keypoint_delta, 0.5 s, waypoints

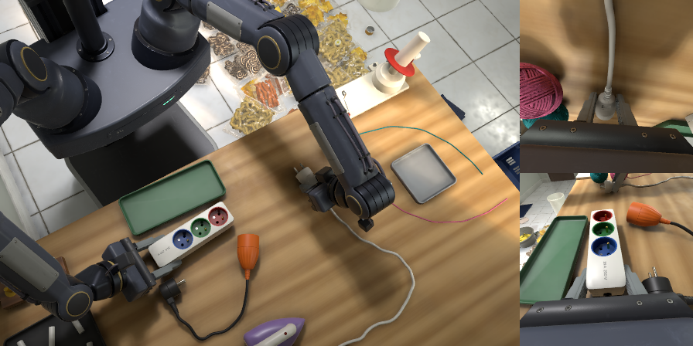R -121 943 186, 67 57 47, 58 0 -82, 54. L 195 941 349, -30 86 41, -81 0 -59, 32. Camera 960, 7 93 37, 100 -8 0

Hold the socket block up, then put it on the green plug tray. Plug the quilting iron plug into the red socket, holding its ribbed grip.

R500477501505500492494500508 L499473499527500520475500481
